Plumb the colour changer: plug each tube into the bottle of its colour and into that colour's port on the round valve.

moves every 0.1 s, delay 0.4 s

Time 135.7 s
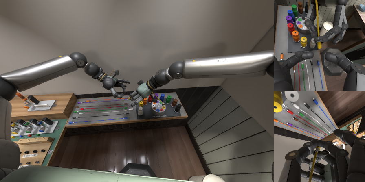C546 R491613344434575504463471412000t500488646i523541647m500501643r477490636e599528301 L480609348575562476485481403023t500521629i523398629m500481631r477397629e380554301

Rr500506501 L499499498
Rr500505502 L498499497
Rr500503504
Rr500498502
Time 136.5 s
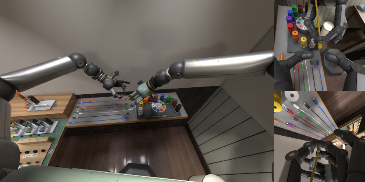C546 R491613344434575504463471412000t500487646i523541647m500501643r477497636e599528301 L479609347575561476485481403023t500521629i523398629m500481631r477397629e379554301

Rr500503501
Rr500506501
Rr500506500
Rr500506500
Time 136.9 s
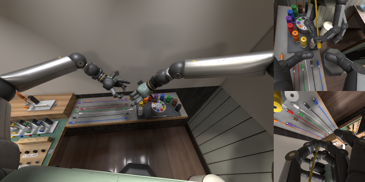C546 R491613344434575504463471412000t500487646i523541647m500501643r477491636e599528301 L479609347575561476485481403023t500521629i523398629m500481631r477397629e379554301

Rr500506501
Rr500505502
Rr500503503
Rr500499502
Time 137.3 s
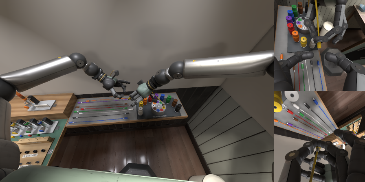C546 R491613344434575504463471412000t500487646i523541647m500501643r477494635e599528301 L479609347575562476485481403023t500521629i523398629m500481631r477397629e379554301

Rr500495500 L501501498
Rr500494500 L504504497499498500500
Rr500495500 L507507496497497500500
Rr500497501 L507508496497497500500
